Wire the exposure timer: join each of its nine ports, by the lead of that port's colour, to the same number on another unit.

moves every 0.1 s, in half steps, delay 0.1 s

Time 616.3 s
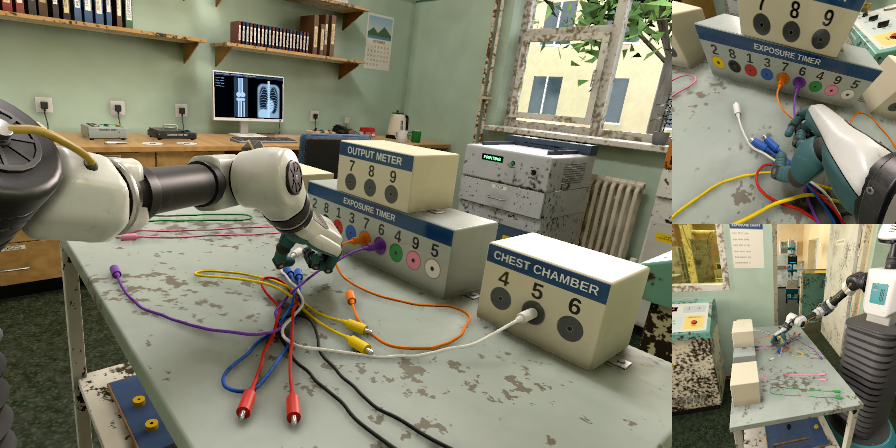C516 R491568427477590537585500553015t517526606i517568608m506543574r490540566l478539559e436517329

R496522526500476500500
R496524518500482500500
R497520512
R496518506
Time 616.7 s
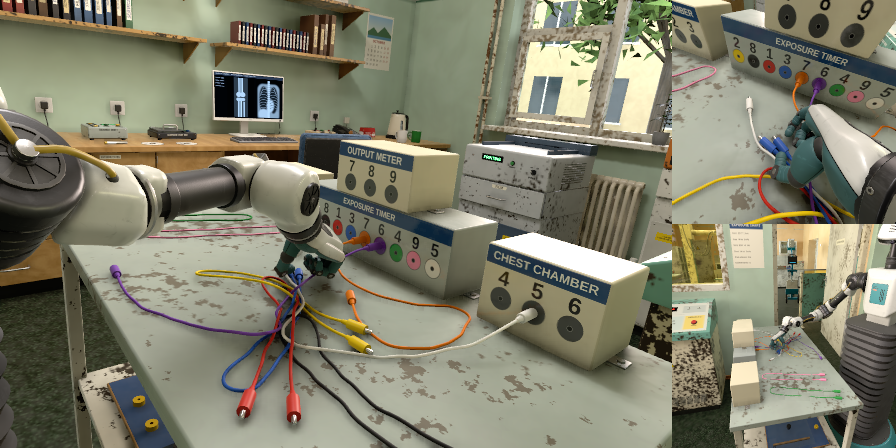C516 R490573432471590533575500566015t517526606i517568608m506543574r490540566l478539559e436521337

R496510504
R496504502
R498502500
hold
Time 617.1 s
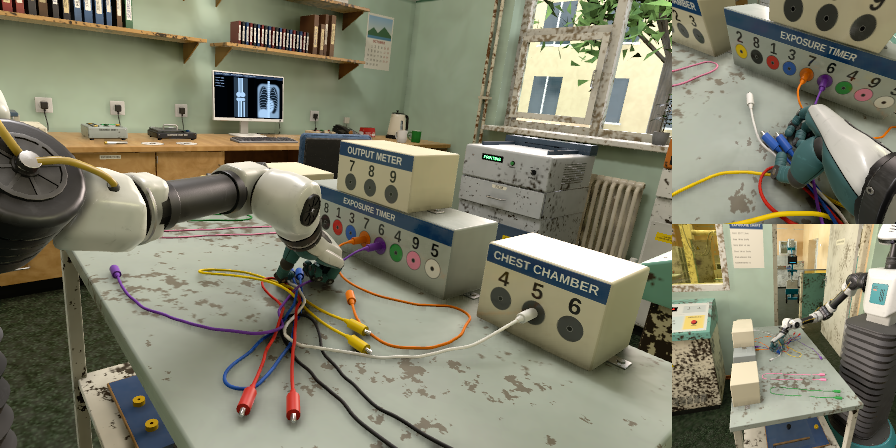C516 R490576433470590533574500567015t517526606i517568608m506543574r490540566l478539559e435522339

Rt500499501
R498500500t499499501r499499500
R498502500
R498504500
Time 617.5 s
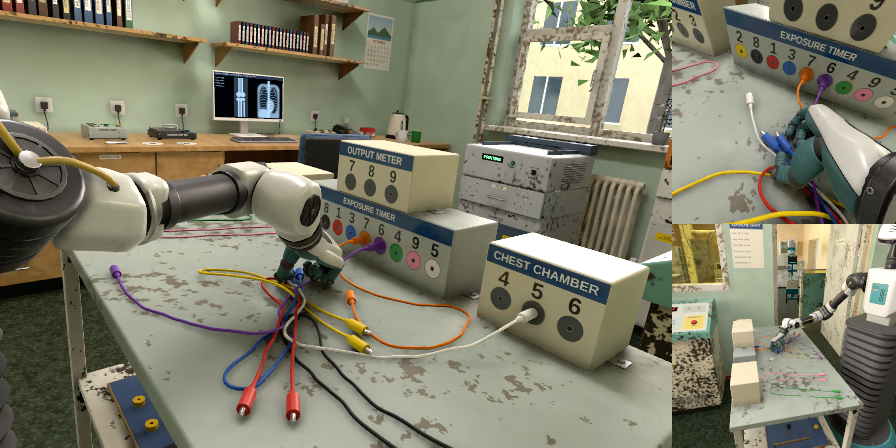C516 R490576433470590533574500567015t517526606i517568608m506543574r490540566l478539559e435522339

hold
Rt499499501
R498506500
Rr501500500
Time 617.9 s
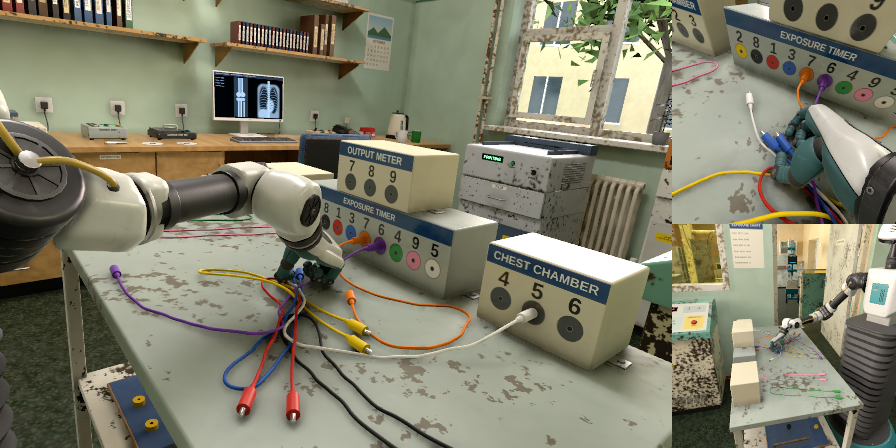C516 R490576433470590533574500567015t517526606i517568608m506543574r489540566l478539559e435523339

hold
hold
Rt499504501i500495500
Rt500504501
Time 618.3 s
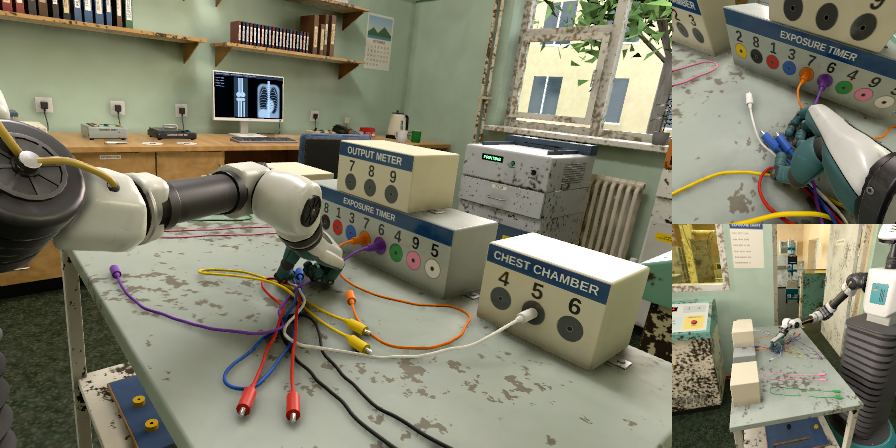C516 R490576433470590533574500567016t518525606i517568608m506543574r490540566l478539559e435523339

Rt500503501
Rt499499500i500495500
Rt499501500i500497499
Rt500510497i502490495m500500498r500501498l500500498
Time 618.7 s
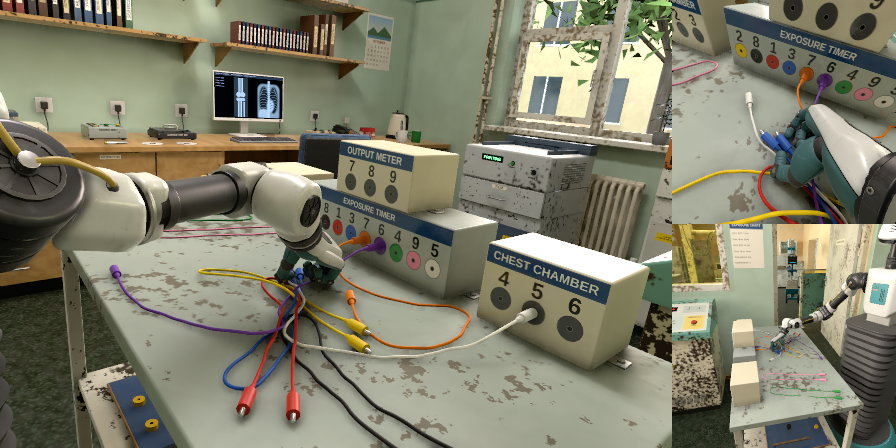C516 R490576433470590533574500567012t518527606i518564608m506543574r490540566l479539559e435523339

Rt501520493i504483490m500500497r500500497
Rt502525488i505478486m500500497l501500497
R498502500t502523488m500500497r500500497
Rt502522489i504482490m500500497r500500497l501501498
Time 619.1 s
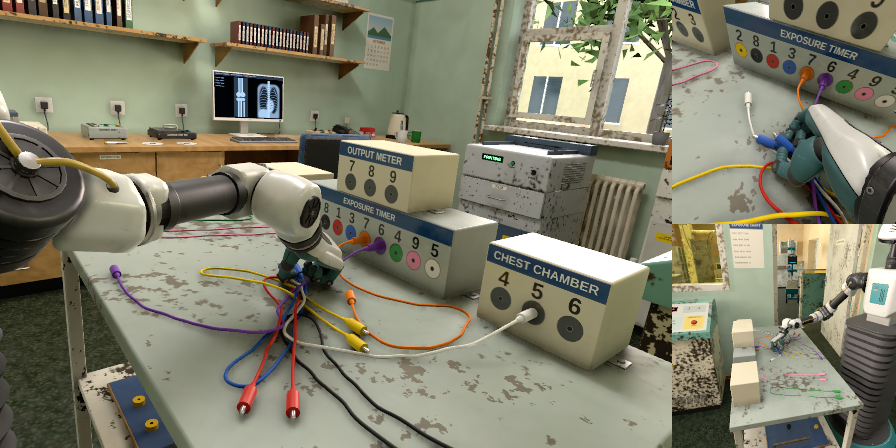C516 R490576433470590533574500567002t519532604i519557604m506543572r490540564l478539558e435523339

Rm500500497l501500498
Rt502521489i504481489m500500497r500500497l500500498
Rt502521488i505479487m500500497l500500498
Rt502521488i505478485m500500497r500500497l500500498
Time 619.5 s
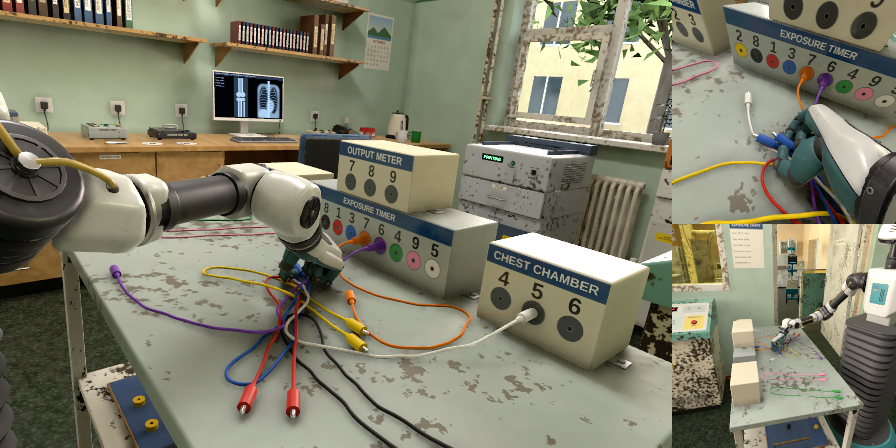C516 R490576433470590533574500567000t519536604i519557606m506544568r491540561l479540555e435523339

hold
Ri506477483m500501498r499501498l500501498
hold
hold
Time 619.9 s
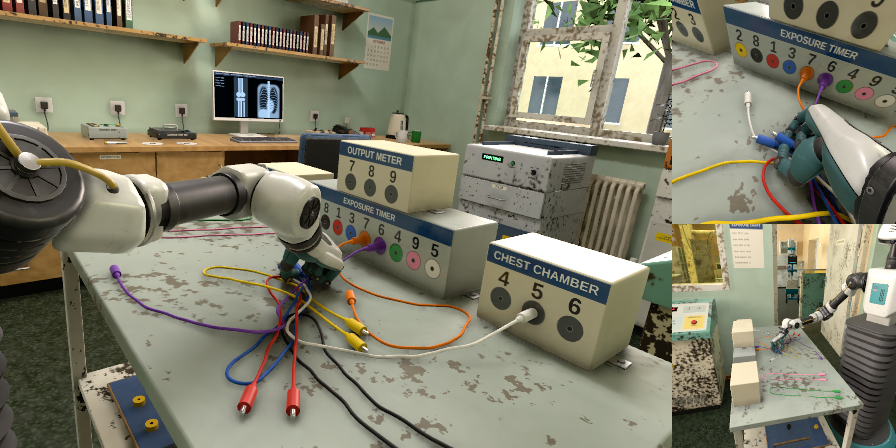C516 R490576433470590533574500567000t519538603i518558608m506544565r491540558l479540553e435523339

R498480500t502520488m500501499r500501499l500501499
R498458502498502500500
R501434512500510498500t502519490i505477485m500500499r500501499
R504424528500520496500i505477484r500501499
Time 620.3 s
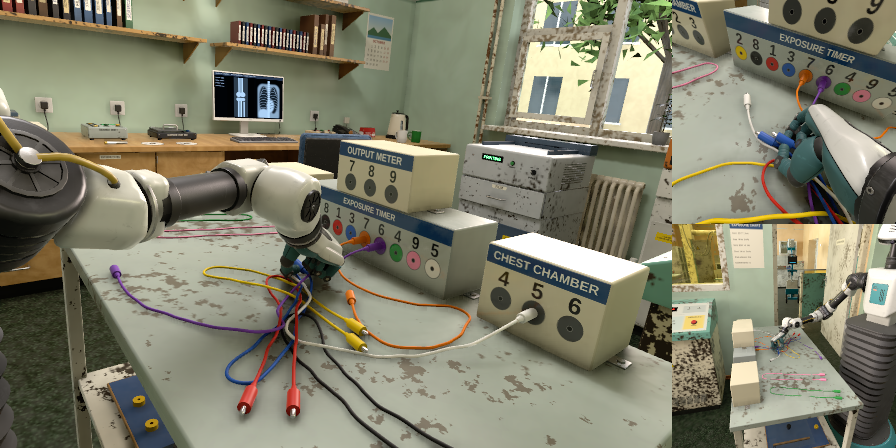C516 R490573433471590533575500567000t519538603i518558608m506545563r490541557l478542551e436521337

R512424551503534494500t503520488i506476482
R514434571503546494500t503521488i506475481r500501499
R516448576503548494500
R514456569501544494500
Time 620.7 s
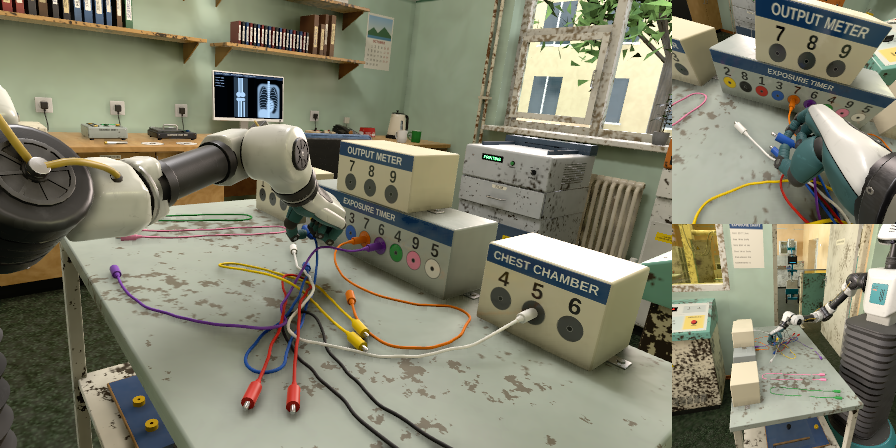C516 R493559441481590539587497549000t518538603i518558609m506545563r490542556l478542551e434525345

R511468555501534494500
R507476539500526496500
R502488520498514498500t503519490i506476483
Rt502515493i504480486m500501499r499501499l500501499
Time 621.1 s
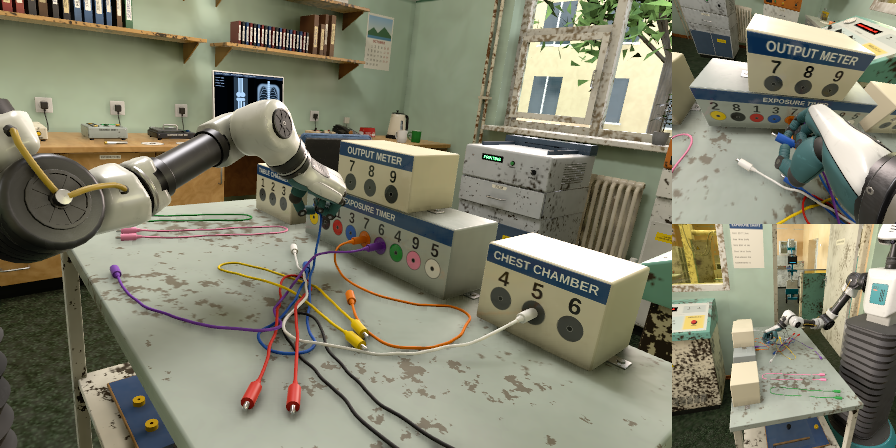C516 R495553452493590543596494528000t518538603i518558609m506545563r490543556l478542551e426532364

R498496500t502511496i504483489m500501498
Rt502508498i503486492
Ri503486491m501500500
Rm500499501
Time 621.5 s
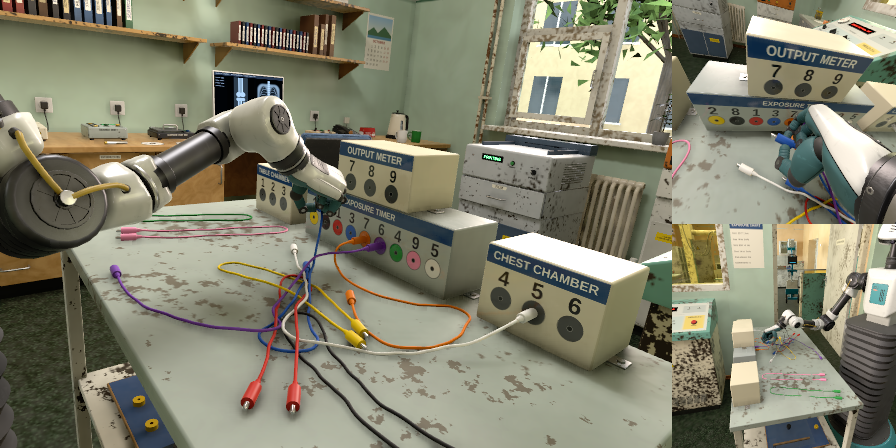C516 R496552454496591542597494524000t517537604i518558609m506546561r489543555l478543550e426532366

hold
R496498500t501511495r500500501l500499501
R496498498
hold
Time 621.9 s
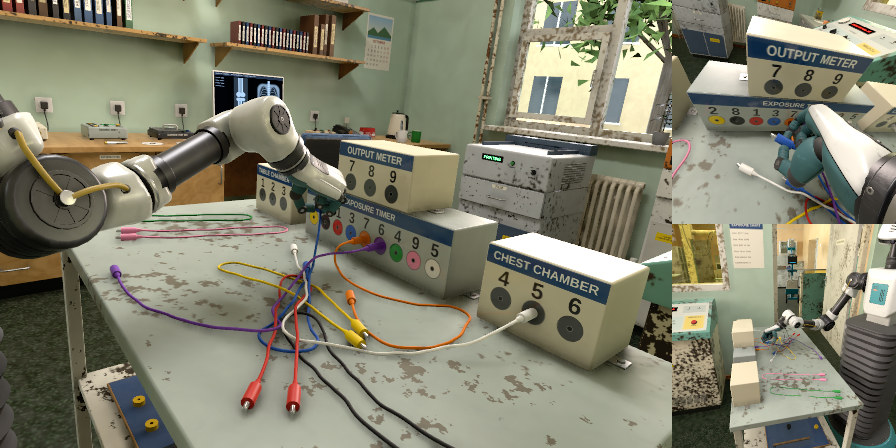C516 R496552454496591542597494524000t518536604i518558609m506545562r489543555l478543550e425532366

hold
hold
R500496496 B500500501
R503496490500502500500 B501501503
R508496481500504500500 B502502507
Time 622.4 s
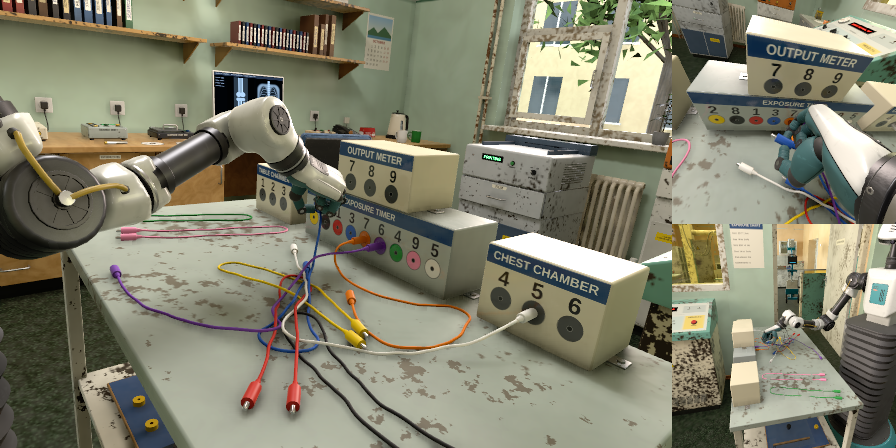C516 R496553454495591542597494524000t517537604i518558609m506545562r490543556l477542551e426532366

R513496471500504500500 B502504510
R519496462500506498500 B502506514
R522496452500506498500 B503507516
R525496446500508500500 B503507519
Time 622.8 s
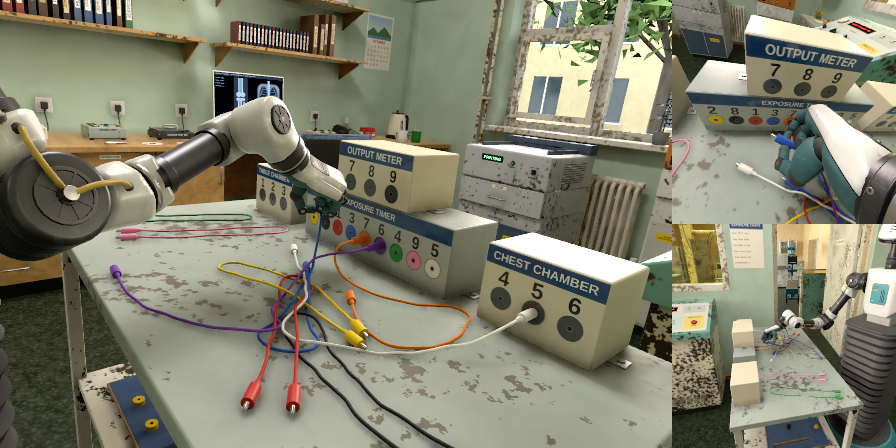C516 R496553454496591542597494524000t517537604i518558609m506545562r490543556l477542551e428531363

R529496438500508500500 B504508521
R532498434500510500500 B504509523
R532496432500510500500 B504509523
R532496434500510500500 B504509523
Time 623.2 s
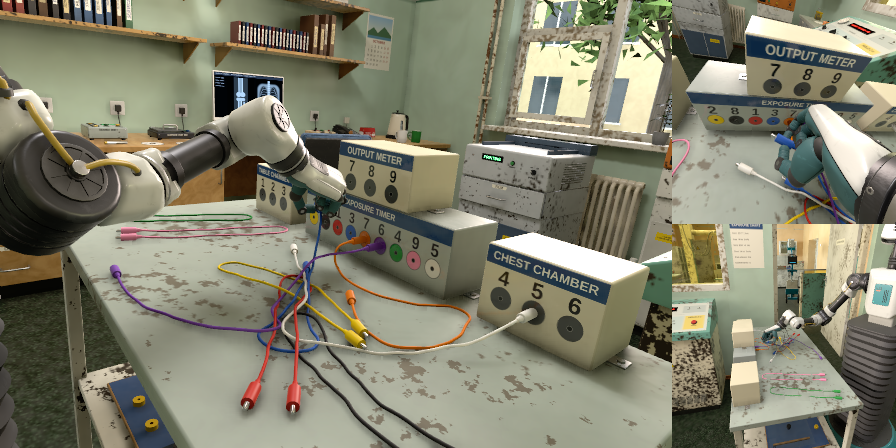C516 R496553453496590542597493524000t517537604i518558609m506545562r490543556l477542551e434525358

R532496432500510500500 B504509523
R532498436500508500500t502511495i503487492l501500500 B504509522
R529496442500508500500 B503508521
R527496448500508500500 B503507518
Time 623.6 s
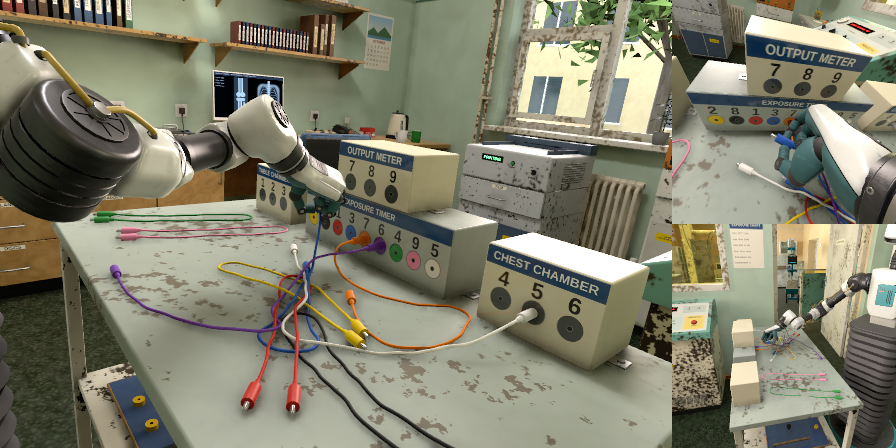C516 R496553454496590543597493523000t517537604i518558609m506545562r490543556l477542551e441513352

R522496456500506500500 B503506516
R517496461498504500500 B502505513
R512496473498504500500 B502504510
R508496483 B501503506
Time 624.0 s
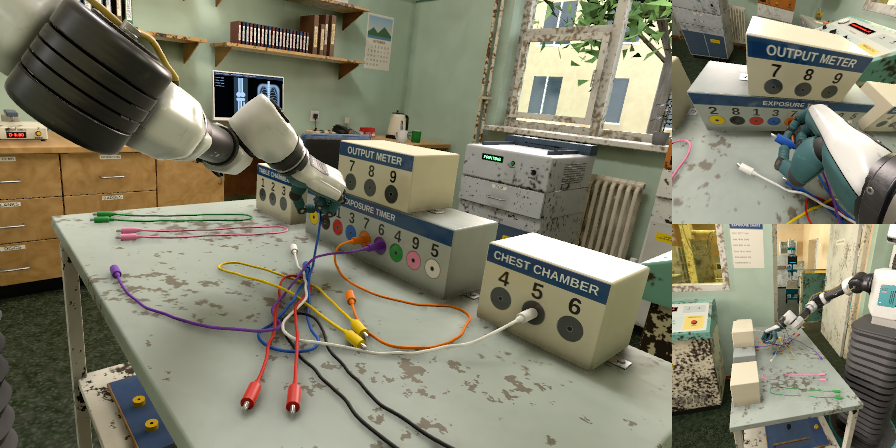C516 R496552454496590542597493524000t517537604i518558609m506545562r490543556l478542551e449497351

hold
hold
hold
hold
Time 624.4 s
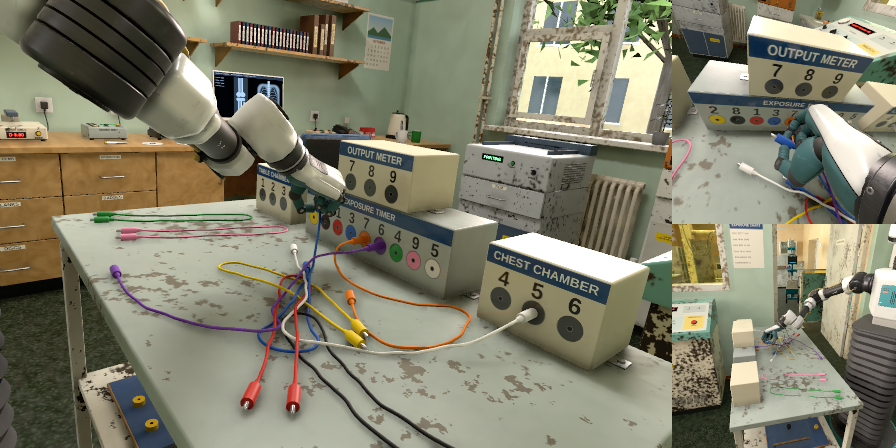C516 R496552454496591542597493524000t517537604i518558609m506545562r490543556l478542551e451491352

hold
hold
R502502502500514498500
R505506506501532494500
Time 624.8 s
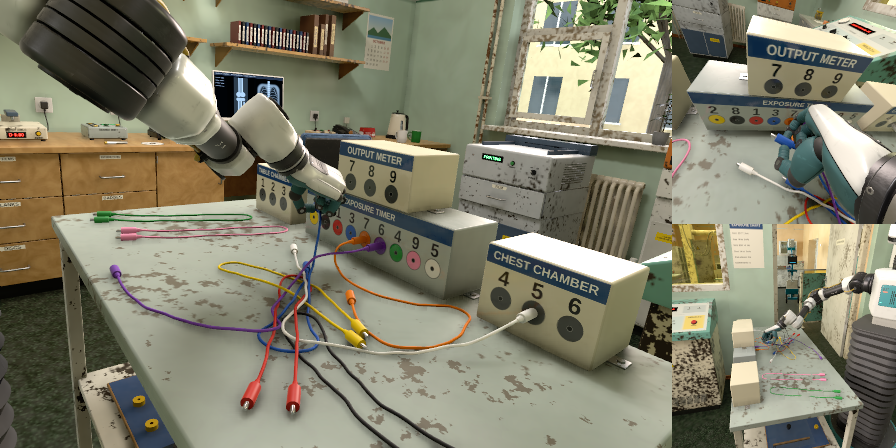C516 R496552454496591542597493524000t517537604i518558609m506545562r490543556l478542551e451492352

R507510513499548492500t502512494i503486491
R509508517497558492500t503515492i504484489m500500501
R510506519497568492500t503517491i504481488
R512502521495574490500t503519489i505479485
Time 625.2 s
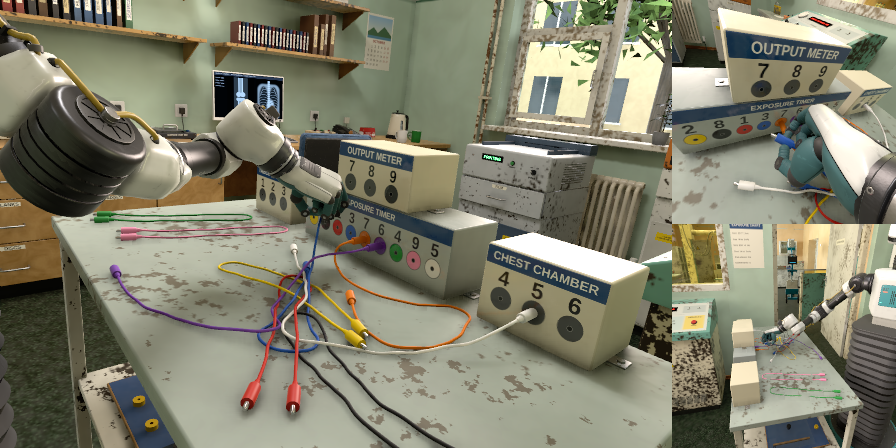C516 R499554456514591540599489490000t518537603i518558609m506545562r490543556l478542551e438516361

R512504521493576489500t503520488i505477483
R512508523491576491500t504521487i506475481
R512528521493568493500t503517492
R511546517493558493500t503519488i504482486
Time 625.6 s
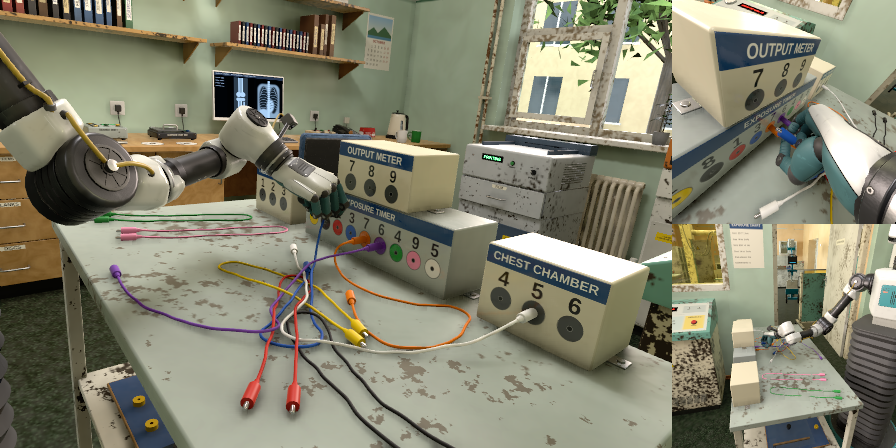C516 R502556459536591522581482444000t518542603i520550605m506545562r490543556l478542551e423530391

R507556511492546495500t503520487i504481485
R505548508494534496500
R502528504498518498500t504520486i505480484
Rt504521485i505479483
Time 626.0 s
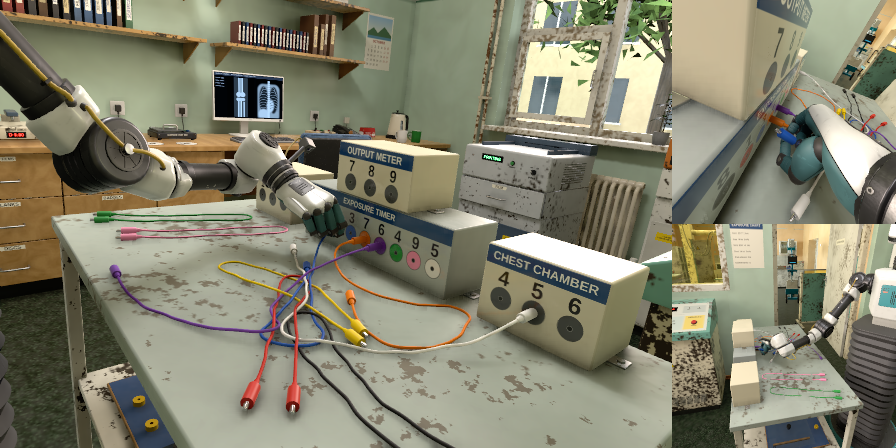C516 R505567461543590507560477424000t517542604i520550606m506545563r490543556l478542551e419526413

R498498496
hold
Rt504522485
hold
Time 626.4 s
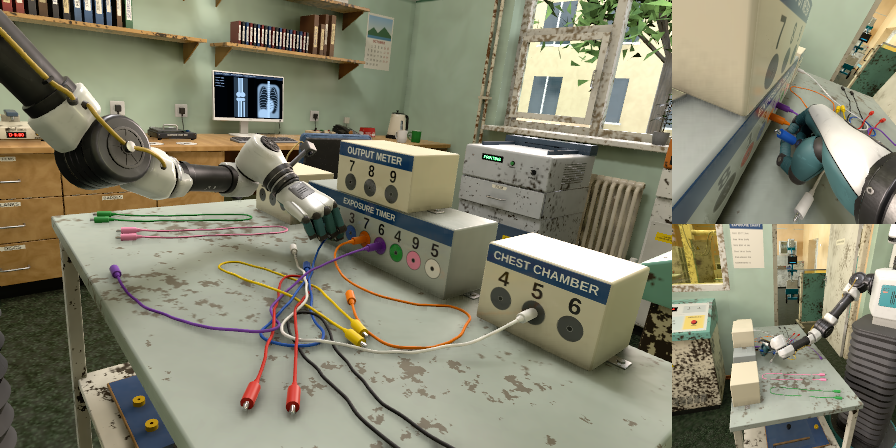C516 R505568461543590507560477423000t517542604i520549607m506545563r490543556l478542551e419525415

hold
R498494498t505522484
Ri505479481
hold
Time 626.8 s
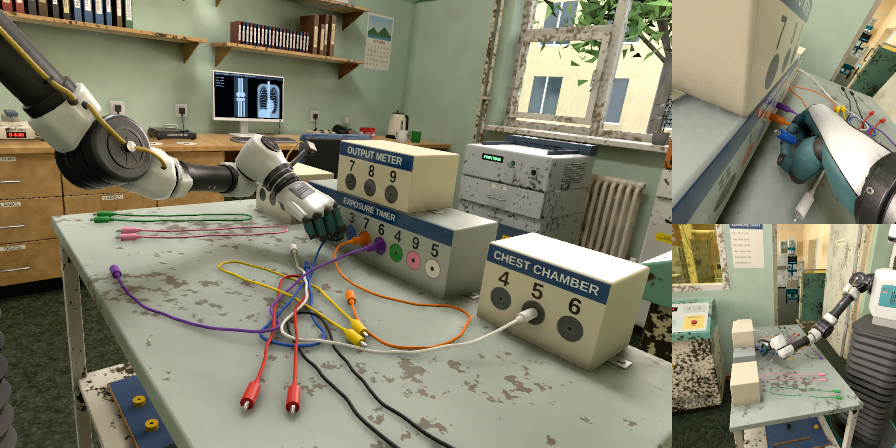C516 R505568461543590507560477423000t516543604i520550607m506545563r490543556l478542551e419525415

hold
R486472497t505520485i505480483
R475452492502496500500t503510494i502491491m500500502r500499502l500499501
R468448475506486501500t502494500i499508499m500499507r500499505l501498506
R467462459508476503500t501486502i498517501r500498505l501498505
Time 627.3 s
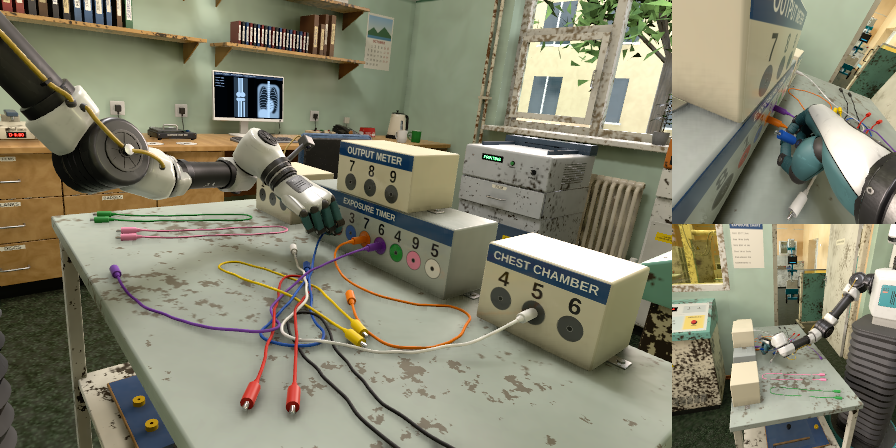C516 R503564461543590508560478423000t516543604i520550607m506545563r490543556l478542551e418526412

R467474445510468505500t501486502m500499506
R471492437511462507500t499489502i498511500m500500504r500500502l500500502
R476510428511454509500t500495501i499506499m500500505r500500502l500500502
R478518426511452511500i499502499m500500506
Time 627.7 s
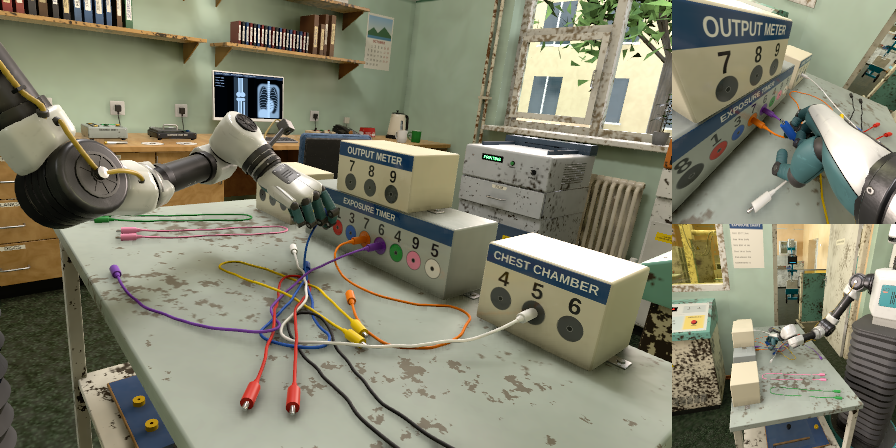C516 R497559452537590522575484436011t517529606i518567608m506544570r490541561l478540556e420532388

R480518432511454511500i500499500m500500503r500500502l500500502
R481518438509460511500r500500502
R484518446507464511500l501500501
R486516457505470510500i500499500l501500501
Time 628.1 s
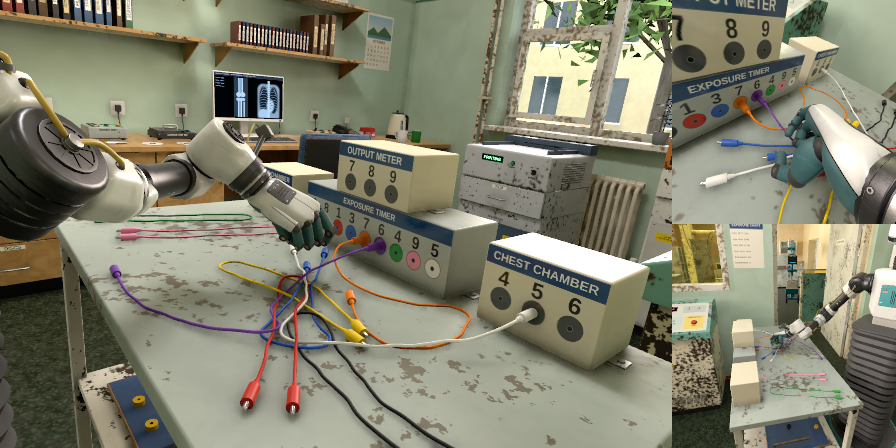C516 R492563438522590538592494462014t517527607i517568608m506544575r490542564l478540559e432518354

R490510475503482508500r500499501
R495504490
R498498500
hold
